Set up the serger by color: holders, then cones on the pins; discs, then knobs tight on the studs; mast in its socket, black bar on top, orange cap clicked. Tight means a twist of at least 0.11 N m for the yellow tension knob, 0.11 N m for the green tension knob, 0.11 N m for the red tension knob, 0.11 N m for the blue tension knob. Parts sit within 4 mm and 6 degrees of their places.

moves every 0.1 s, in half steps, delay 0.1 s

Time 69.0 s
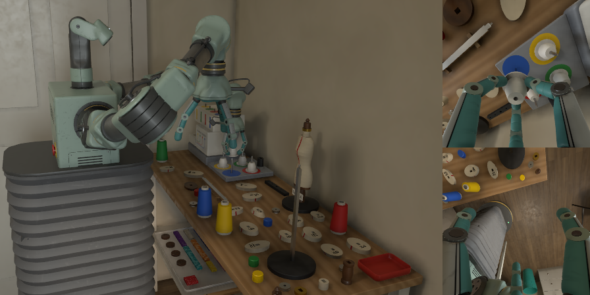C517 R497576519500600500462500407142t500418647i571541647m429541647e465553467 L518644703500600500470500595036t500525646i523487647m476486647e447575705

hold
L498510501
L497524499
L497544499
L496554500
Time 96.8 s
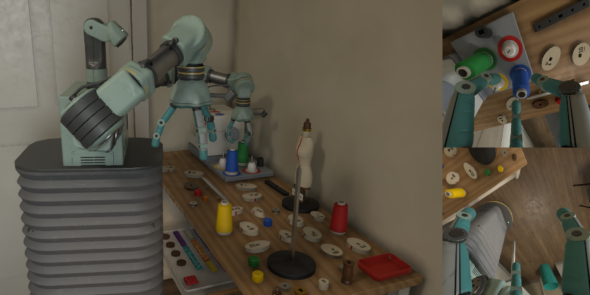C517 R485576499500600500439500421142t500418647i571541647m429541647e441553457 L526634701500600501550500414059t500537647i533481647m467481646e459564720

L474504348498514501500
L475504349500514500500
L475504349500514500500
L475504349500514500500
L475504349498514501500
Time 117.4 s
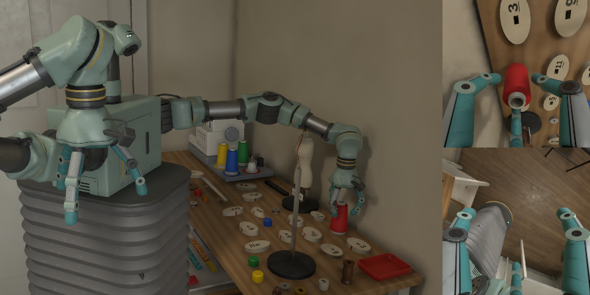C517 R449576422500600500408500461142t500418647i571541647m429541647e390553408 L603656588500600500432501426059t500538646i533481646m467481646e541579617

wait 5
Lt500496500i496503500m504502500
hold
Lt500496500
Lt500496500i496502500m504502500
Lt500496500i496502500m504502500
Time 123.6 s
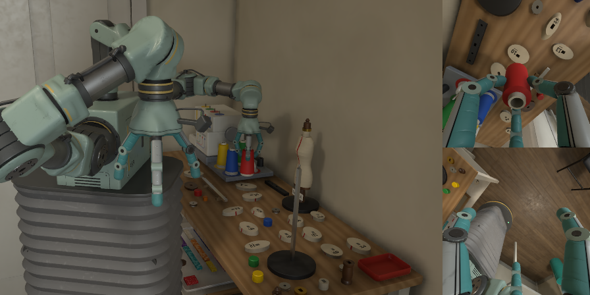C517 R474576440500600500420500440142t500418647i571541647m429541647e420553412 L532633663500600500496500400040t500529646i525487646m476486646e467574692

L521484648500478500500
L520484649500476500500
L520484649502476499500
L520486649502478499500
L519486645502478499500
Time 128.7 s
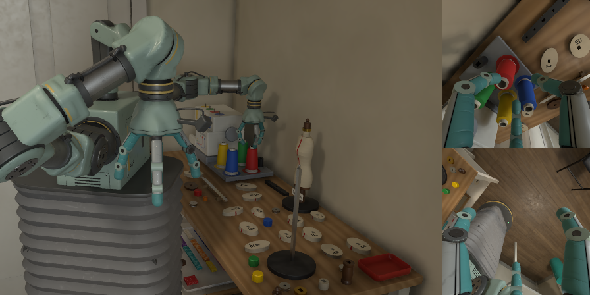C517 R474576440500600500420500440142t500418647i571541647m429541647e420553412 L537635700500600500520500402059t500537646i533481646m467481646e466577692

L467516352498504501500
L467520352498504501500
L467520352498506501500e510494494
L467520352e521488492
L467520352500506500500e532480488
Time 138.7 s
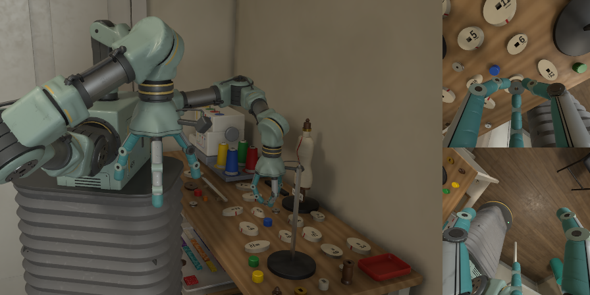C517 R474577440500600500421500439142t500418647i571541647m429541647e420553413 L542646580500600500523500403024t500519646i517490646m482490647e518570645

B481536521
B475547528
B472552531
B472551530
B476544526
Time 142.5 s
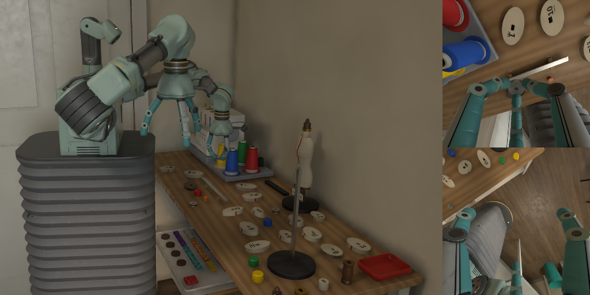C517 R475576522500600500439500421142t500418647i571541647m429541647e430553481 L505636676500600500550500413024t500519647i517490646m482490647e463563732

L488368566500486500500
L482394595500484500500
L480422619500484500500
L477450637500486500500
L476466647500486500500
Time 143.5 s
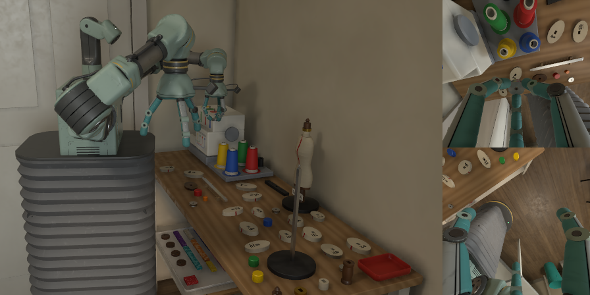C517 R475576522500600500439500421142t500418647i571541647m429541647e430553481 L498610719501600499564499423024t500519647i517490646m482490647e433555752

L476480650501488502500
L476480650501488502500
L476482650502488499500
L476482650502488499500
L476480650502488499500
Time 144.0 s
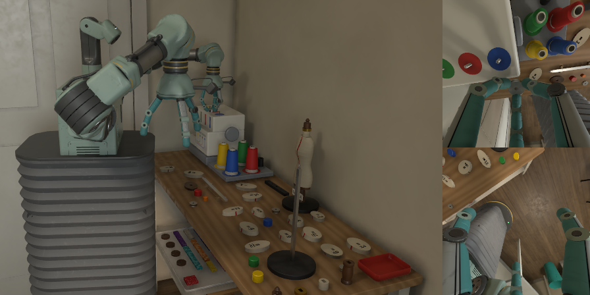C517 R475576522500600500439500421142t500418647i571541647m429541647e430553481 L494607748500600499570499429024t500519647i517490646m482490647e424557756

L476480650502488499500
L475480648502488499500
L475484648502490499500
L475488645502490499500e538504489
L479504625503490501500e547516488
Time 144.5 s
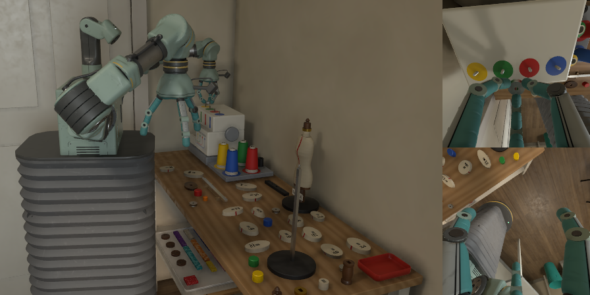C517 R475576522500600500439500421142t500418647i571541647m429541647e430553481 L490604777501600499576499434024t500519647i517490646m482490647e424556756

L483520599503488501500
L488522558
L492514530
hold
hold
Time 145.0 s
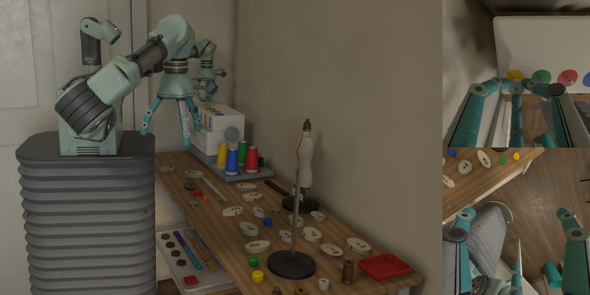C517 R475576522500600500439500421142t500418647i571541647m429541647e430553481 L487607793500600500579500439024t500519647i517490646m482490647e429559755

hold
hold
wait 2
L498498497i494502497m508504496
L497496495
hold
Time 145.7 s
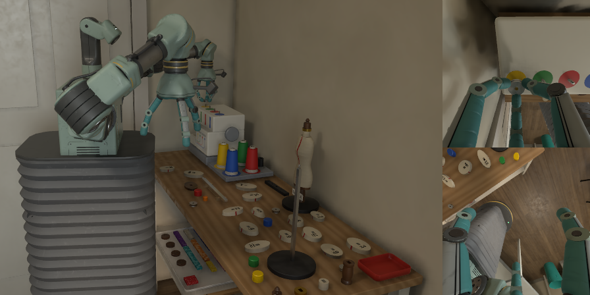C517 R475576522500600500439500421142t500418647i571541647m429541647e430553481 L487607793500600500579500439024t500519646i517490646m482490646e429559755

L498496497
hold
hold
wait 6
L496502498
L495506499
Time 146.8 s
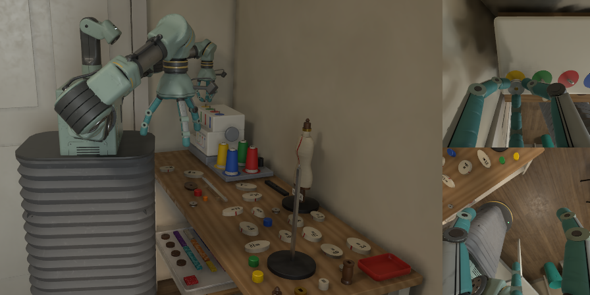C517 R475576522500600500439500421142t500418647i571541647m429541647e430553481 L487607793500600500579500439024t500519646i517490646m482489646e429559755

L495510499
L496510500
L496510500
L497512499
L496512498
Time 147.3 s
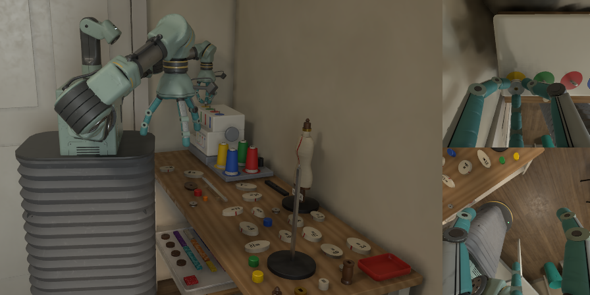C517 R475576522500600500439500421142t500418647i571541647m429541647e430553481 L487610793500600500579500439024t500519646i517490646m482489646e428561756

L498512497
L497512499
L497512499
L497512499
L497510499
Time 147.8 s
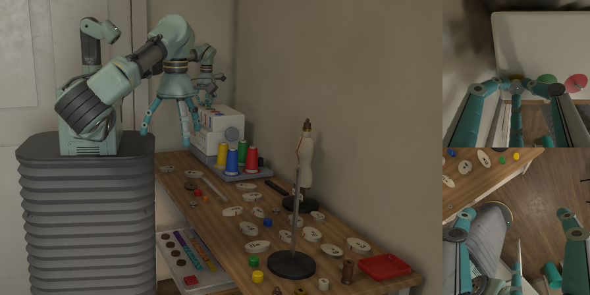C517 R475576522500600500439500421142t500418647i571541647m429541647e430553481 L487613793500600500579500439024t500519646i517490646m482489646e427562756

L497508499
Lt499494497i495503498
L497496499
L497496499
hold
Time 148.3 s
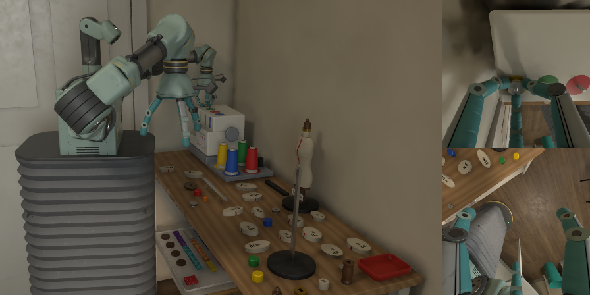C517 R475576522500600500439500421142t500418647i571541647m429541647e430553481 L487613793500600500579500439024t500519646i517490646m482489646e427563756

hold
hold
hold
Lt500495498i495502498m506504498
Lt500498499i498501499m502502499
Lt500501500i501500500m499500500
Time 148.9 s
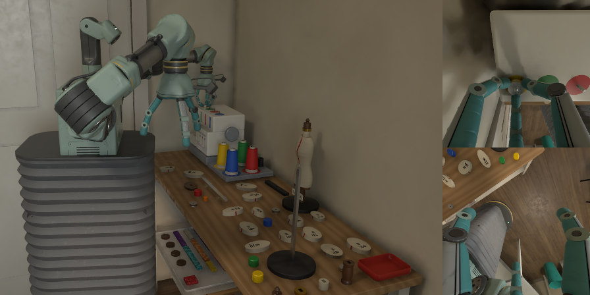C517 R475576522500600500439500421142t500418647i571541647m429541647e430553481 L487613793500600500579500439025t500519646i517489646m482489646e427563756

Lt500502500i502499500m499499500
Lt500503500i503499500m498499500
Lt500504500i504498500m497498500
Lt500507500i505497500m494497500
Lm496498500
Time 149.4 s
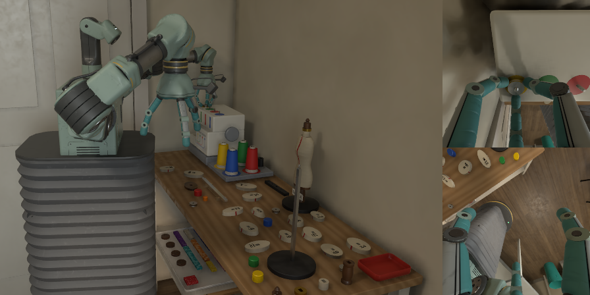C517 R475576522500600500439500421142t500418647i571541647m429541647e430553481 L487613793500600500579500439034t500525646i522487646m478487646e427563756

Li503498500m497499500
Lt500502500
L498496497
L499476494
L497452488500498500500
L500440458
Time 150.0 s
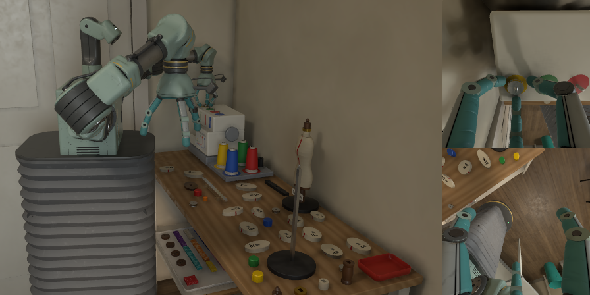C517 R475576522500600500439500421142t500418647i571541647m429541647e430553481 L487611793500600500579500439041t500529646i525486646m475486646e427561756

L501444420500496500500
L504462386500496500500
L504478367
L504488360498496501500
L505494357498496501500
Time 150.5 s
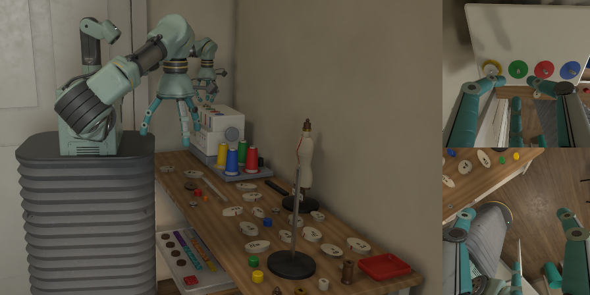C517 R475576522500600500439500421142t500418647i571541647m429541647e430553481 L488604774500600501581500441041t500529646i525486646m475486646e421559757

L506496359498494501500
L506498359
L504498360500494500500
L504498360
L504498374497496499500
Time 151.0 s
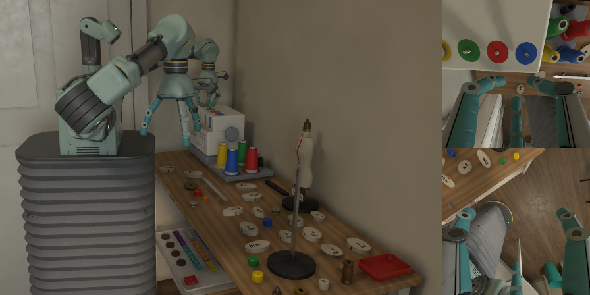C517 R475576522500600500439500421142t500418647i571541647m429541647e430553481 L490604746500600501583501444042t500529646i525486646m475486646e422559757

L503498393
L502498429497498499500
L499498459
hold
hold
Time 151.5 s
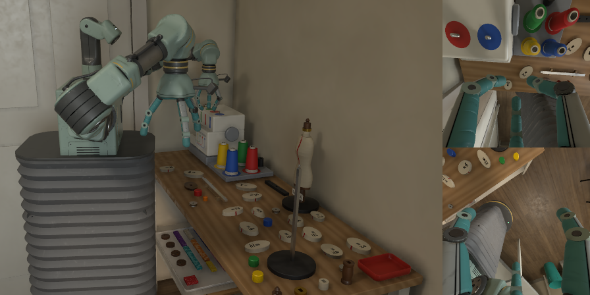C517 R475576522500600500439500421142t500418647i571541647m429541647e430553481 L491604732500600500583500445042t500529646i525486646m475486646e426558756

hold
L498498501
hold
hold
L498498501
L499498503
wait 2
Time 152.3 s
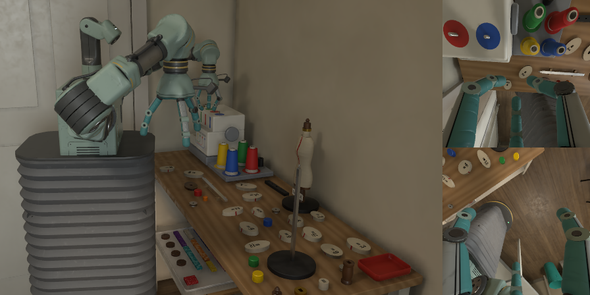C517 R475576522500600500439500421142t500418647i571541647m429541647e430553481 L491604732500600500583500445042t500529646i525486646m475486646e426559756

hold
hold
B501497498
B505488489
B510473475
B514458462
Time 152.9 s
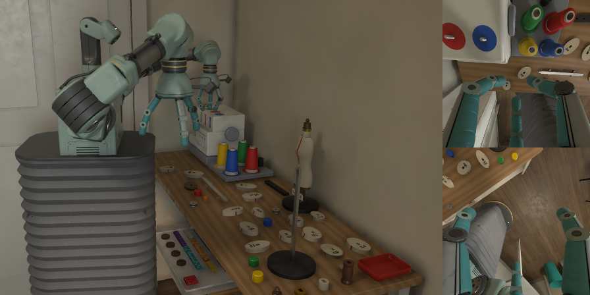C517 R473575518500600499436500423142t500418647i571541647m429541647e428553476 L496605727501600499582499443042t500529646i525486646m475486646e432559751

B517448454
L501492483503500501500 B518447454
B516454459
B511468471
B505484485
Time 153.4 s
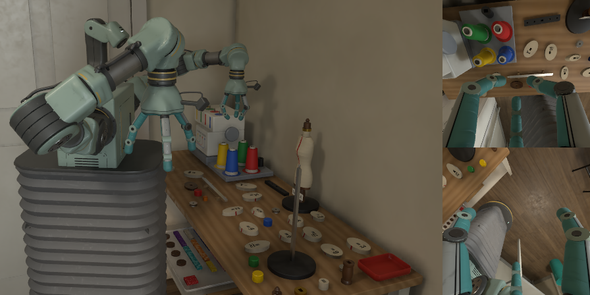C517 R470578480500600501426501433142t500418647i571541647m429541647e417553450 L521604685500600501573501431042t500529646i525486646m475486646e460558722

B505490489
B510482481
B519466466
B525454457
B527450453
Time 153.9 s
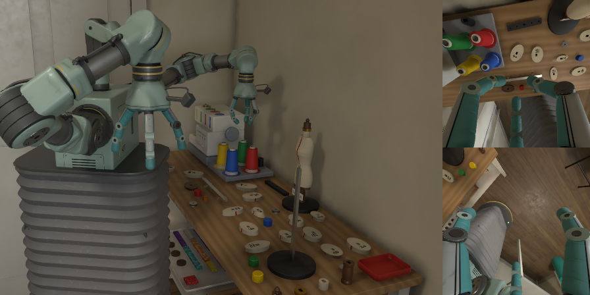C517 R465575468500600499421500439142t500418647i571541647m429541647e411553437 L533605667500600499567499426042t500529646i525486646m475486646e477558704

B525454457
B518466467
B510482482
B506491490
B511486484
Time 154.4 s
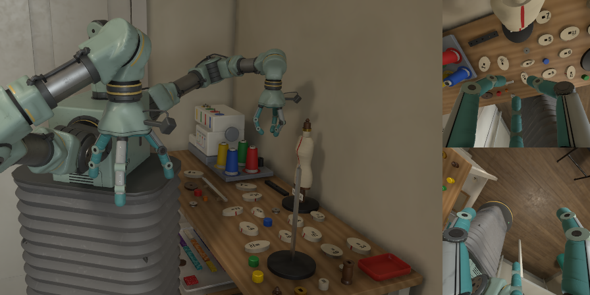C517 R459576445500600500415501447142t500418647i571541647m429541647e403552422 L547604636500600500559500419042t500529646i525486646m475486646e493559682

B522473470
B531462458
B536456454
B534458456
B527466465
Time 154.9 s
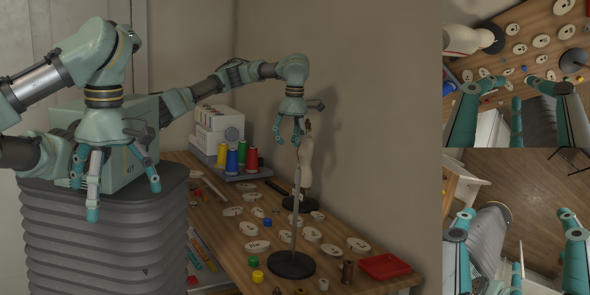C517 R454578417500600501409500459142t500418647i571541647m429541647e394553404 L566604596500600501548501412042t500529646i525486646m475486646e519558649

B515481479
hold
hold
hold
hold
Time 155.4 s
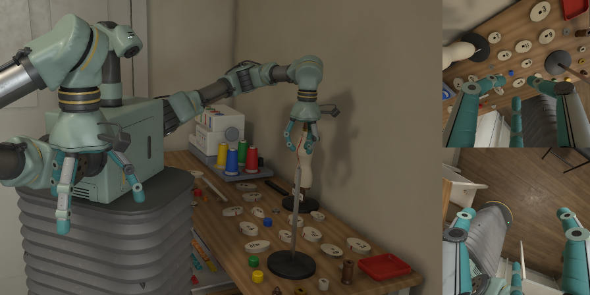C517 R449575416501600499408500462142t500418647i571541647m429541647e391552400 L568604590500600499545499411042t500529646i525486646m475486646e523559641

hold
hold
hold
hold
hold
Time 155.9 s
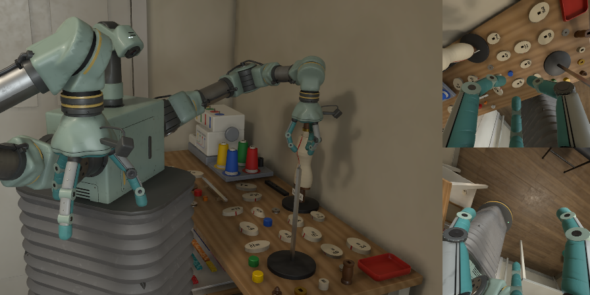C517 R450577413500600500408500462142t500418647i571541647m429541647e391553400 L569604587500600500545500411042t500529646i525486646m475486646e524558640

hold
hold
hold
hold
hold
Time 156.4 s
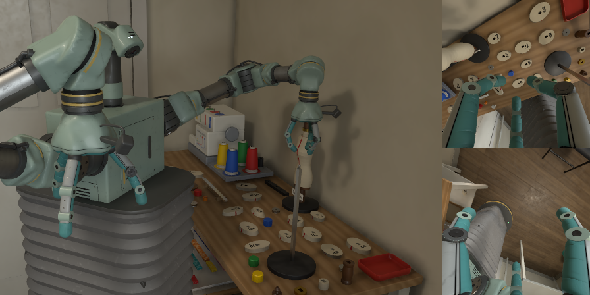C517 R451576413500600500408500462142t500418647i571541647m429541647e391553400 L569604588500600500545500411042t500529646i525486646m475486646e524558640

hold
hold
hold
hold
L507518480
L516542457500498500500
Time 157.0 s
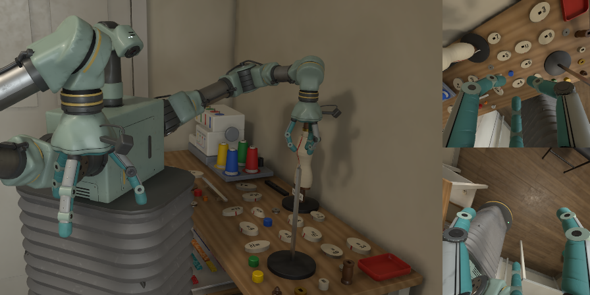C517 R450576413500600500408500462142t500418647i571541647m429541647e391553400 L569604587500600500545500411042t500529646i525486646m475486646e524559640

L528570430500496500500
L536588413
L539598402500496500500
L540602399499496498500
L539602397499494498500
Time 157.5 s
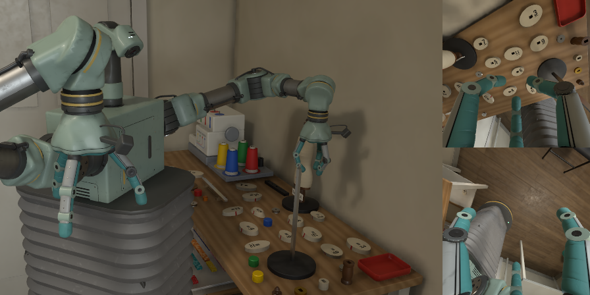C517 R451576413500600500408500462142t500418647i571541647m429541647e391553400 L576620571500600500547501412042t500529646i525486646m475486646e534564628

L540602399499494498500
L539602397
L540602396499496498500
L540604396499496498500
L541604398499494498500
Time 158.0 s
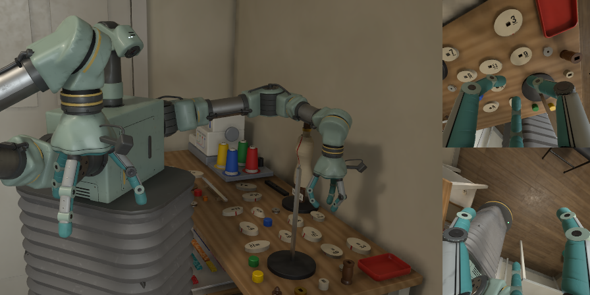C517 R450576413500600500408500462142t500418647i571541647m429541647e391553400 L584641551500600500550500414042t500529646i525486646m475486646e544575609

L541604398
L541600401499494498500
L535590411
L528574427499496498500
L518548452
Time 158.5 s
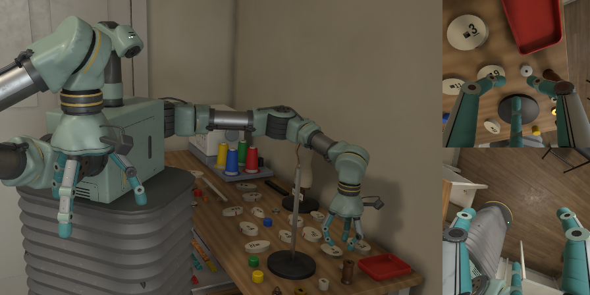C517 R450576413500600500408500462142t500418647i571541647m429541647e391553400 L592660533500600500553500415042t500529646i525486646m475486646e548587587

hold
hold
hold
hold
hold
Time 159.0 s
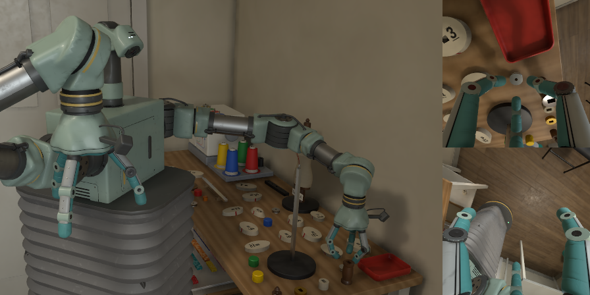C517 R450576413500600500408500462142t500418647i571541647m429541647e391553400 L593663529500600500554500416042t500529646i525486646m475486646e548589582

L497520502
L495542503
L495556503
L497554502
L498536501
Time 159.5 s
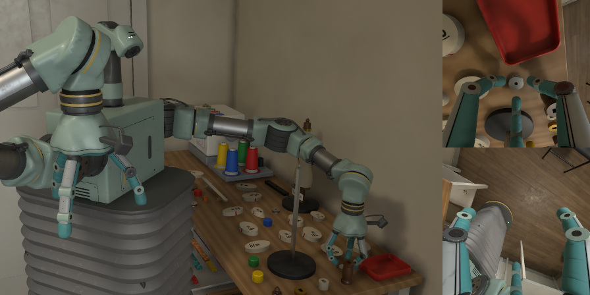C517 R450576413500600500408500462142t500418647i571541647m429541647e391553400 L593670529500600500553500415042t500529646i525486646m475486646e548594581

L498520501
hold
hold
Li500500501
hold
Lm499500501
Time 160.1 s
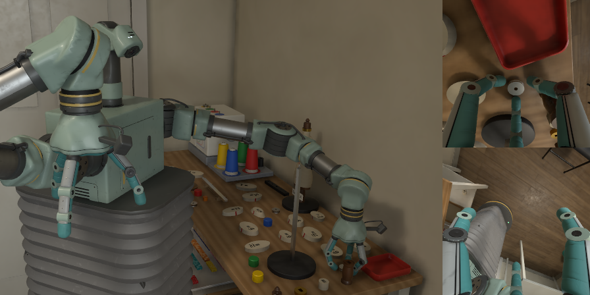C517 R450576413500600500408500462142t500418647i571541647m429541647e391553400 L593672529500600500554500416042t500529646i525485646m475485646e547595581

hold
Li501500501
hold
Lt500497500i497502500m503502500
Lt500496500i496503500m504503500
hold
Lt500496500i496503500m504502500
Lt500496500i496503500m504502500
Lt500496500i496502500m504502500
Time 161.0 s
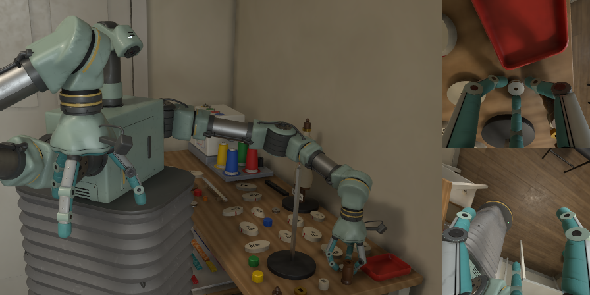C517 R450576413500600500408500462142t500418647i571541647m429541647e391553400 L593672529500600500554500416033t500524646i522488646m479488646e547595581

Lt500496500i496502500m504502500
Lt500496500i496502500m504502500
Lt500496500i496502500m504502500
Lt500499499i496502498m503502498
Lt500496497i492504496m507505496
hold
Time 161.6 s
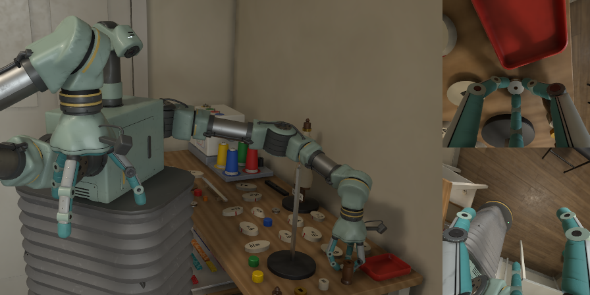C517 R450576413500600500408500462142t500418647i571541647m429541647e391553400 L593672529500600500554500416026t500520646i518489646m482489646e547595581

L498498504i494504497m507504497
L493472509m506503498
L486444520500502500500t500495499
L467420546500504500500
L445414575
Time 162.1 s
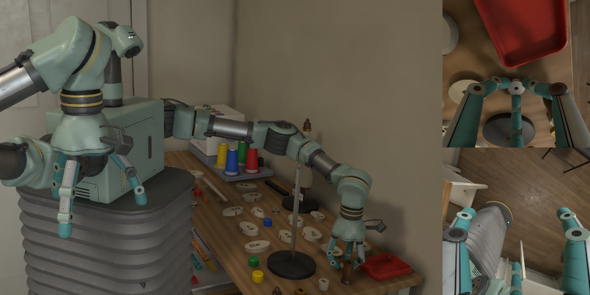C517 R451576413500600500408500462142t500418647i571541647m429541647e391553400 L592668530500600500553500415025t500520646i518490646m482490646e548591585

L427420600500504500500
L418428612500504500500
L416436616499506503500
L414440617499506503500
L414442617
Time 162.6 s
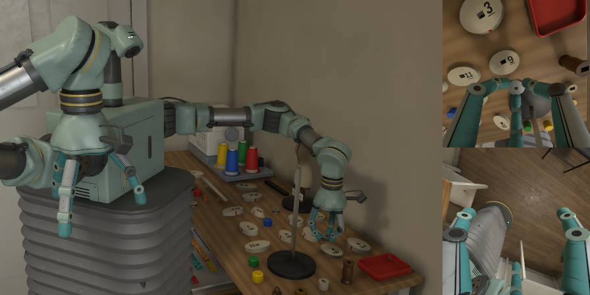C517 R450576413500600500408500462142t500418647i571541647m429541647e391553400 L578654549501600500550499414025t500520646i518490646m482490646e543581612

L412442618501504502500
L412440618501504502500
L413442615501506502500
L424448602
L435458586
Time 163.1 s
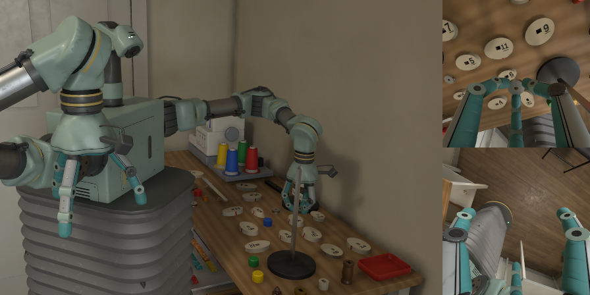C517 R450576413500600500408500462142t500418647i571541647m429541647e391553400 L562643571501600500548499412025t500520646i518490646m482490646e530576637

L457472556501502502500
L476484531
hold
hold
hold
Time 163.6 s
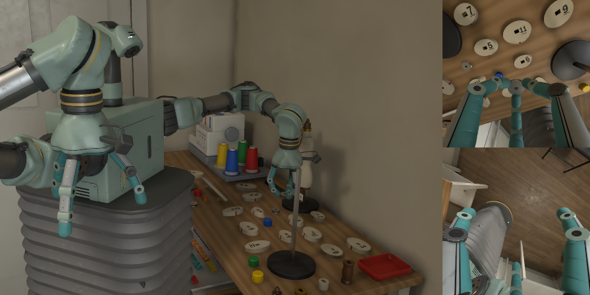C517 R450576413500600500408500462142t500418647i571541647m429541647e391553400 L555639580500600500546500411025t500520646i518490646m482490646e525575644

Li495503498m506504497
B499501501
B494507509
B484518523
B473530538
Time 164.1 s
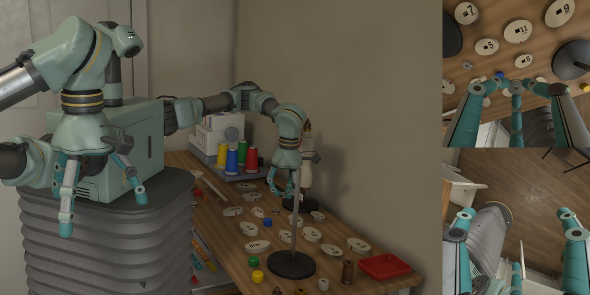C517 R452577414500600501408500461142t500418647i571541647m429541647e393553402 L554639583500600501548501412025t500520646i518490646m482490646e521575649

B465538546
B464540548
B469535541
L500496493 B480523528
B490511514
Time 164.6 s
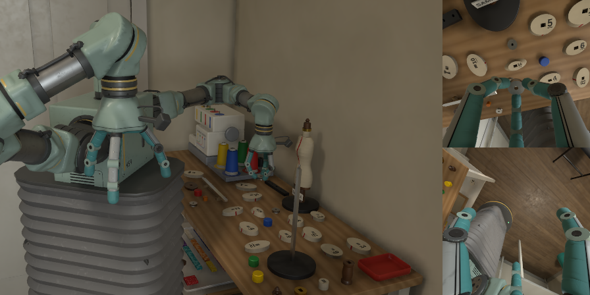C517 R459575445501600499415500448142t500418647i571541647m429541647e404553420 L537639626500600499560499420025t500520646i518490646m482490646e496575683

B493511514
B487522526
B478536542
B472544550
L489500528496500498500t500494497i495504498m505504498 B472544549
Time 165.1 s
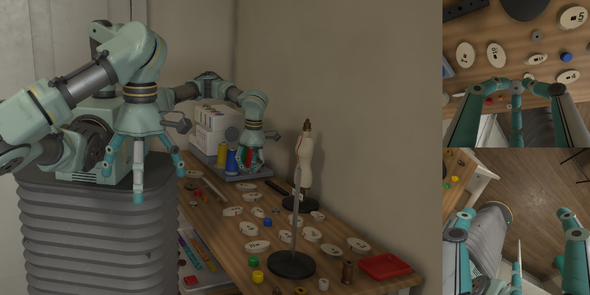C517 R467578456500600501420500440142t500418647i571541647m429541647e414552433 L527639644499600501567501426025t500520646i518490646m482490646e477576704

B477537540
B486522524
B493511513
B494514516
B489528530
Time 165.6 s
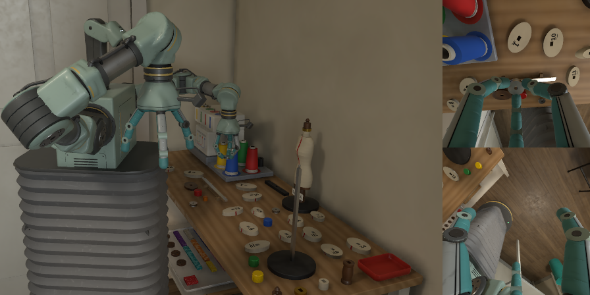C517 R471577479500600500426500432142t500418647i571541647m429541647e421553447 L512639672500600500574500433025t500519646i518490646m482490646e461575722

B483543544
B479549550
B480548547
B485536536
B493519519
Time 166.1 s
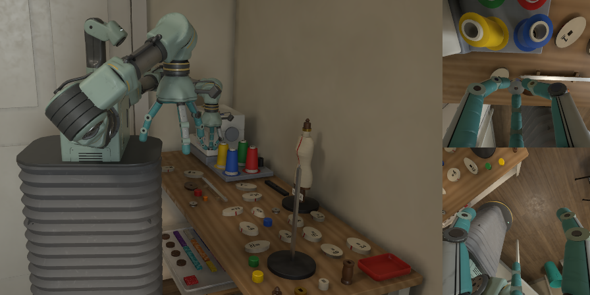C517 R477575514501600499437499422142t500418647i571541647m429541647e433552472 L489640710500600499583499445025t500519646i518490646m482490646e430575750

hold
hold
hold
hold
hold
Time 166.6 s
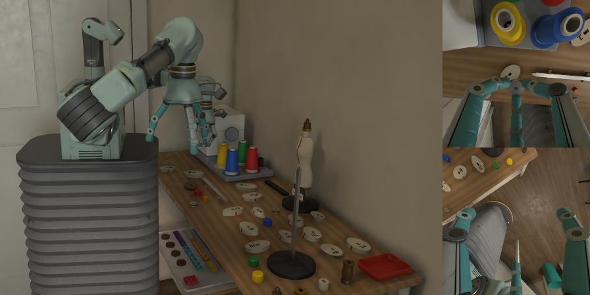C517 R480577512500600501438501421142t500418647i571541647m429541647e434553473 L488638709500600501584501446025t500519646i518490646m482490646e429575751

L493500509
hold
hold
hold
hold
